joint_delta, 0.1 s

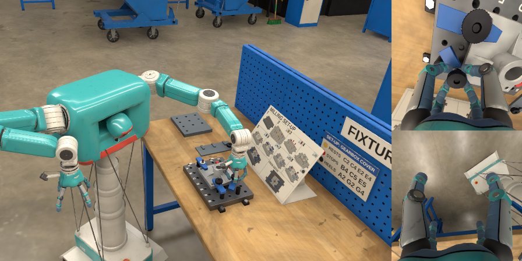R joints 124 101 -124 139 -79 73 133, 290 -360 166, -1 0 -100, -17 98 0, 126, tips 0 -73 123, 72 0 123, 0 72 123, -72 0 123. L joints 83 34 -76 48 -89 84 -115, 617 225 87, 1 0 -100, -82 -57 0, 26, tips 0 21 122, 19 0 122, 0 -19 122, -18 0 121. Torso joints 448. Base. Camera 1200 -866 1079, -51 68 -53, 77 63 6

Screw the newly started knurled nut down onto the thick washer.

R500501500500499500500500t500500500i500500500m500500500r500500500 L502501500502500503501517t500510501i511500500m500489500r489500501 B500500500
